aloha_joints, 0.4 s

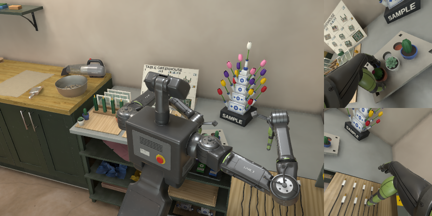R joints 93 104 -64 127 -88 80 -156, 333 -419 254, 0 0 -100, 100 0 0, 96, tips 15 -12 123, 21 106 124, 4 106 125, -13 107 122, -28 104 102. L joints 91 8 -106 113 58 -101 133, 403 -2 54, 0 0 -100, -89 -46 0, 58, tips 14 -10 124, 24 -83 126, 6 -83 126, -10 -41 61, -22 -41 55. Torso joints 365. Base. Camera -782 -531 1065, 71 47 -53, 54 -84 -1
[1.596, 0.141, -1.842, 1.967, 1.017, -1.759, 2.329, 0.60, 0.014, -0.010, 0.124, 0.024, -0.083, 0.126, 0.006, -0.083, 0.126, -0.010, -0.041, 0.061, -0.022, -0.041, 0.055, 1.616, 1.816, -1.109, 2.208, -1.534, 1.391, -2.721, 1.00, 0.015, -0.012, 0.123, 0.021, 0.106, 0.124, 0.004, 0.106, 0.125, -0.013, 0.107, 0.122, -0.028, 0.104, 0.102, 0.365, 0.000, 0.000, 0.000]

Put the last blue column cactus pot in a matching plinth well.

[1.676, 0.174, -1.767, 2.000, 1.107, -1.796, 2.287, 0.60, 0.015, -0.010, 0.124, 0.024, -0.082, 0.126, 0.006, -0.083, 0.126, -0.010, -0.041, 0.065, -0.021, -0.038, 0.058, 1.613, 1.821, -1.116, 2.212, -1.538, 1.381, -2.721, 1.00, 0.015, -0.012, 0.123, 0.021, 0.106, 0.124, 0.004, 0.106, 0.125, -0.013, 0.107, 0.122, -0.028, 0.104, 0.102, 0.368, 0.000, 0.000, 0.000]
